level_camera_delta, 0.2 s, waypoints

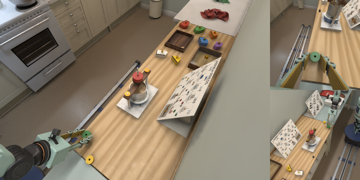R -303 773 222, 32 82 48, 84 0 -55, 48. Base. Camera 1626, -3 83 56, 100 3 0

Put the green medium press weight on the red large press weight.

R522462520500500500490
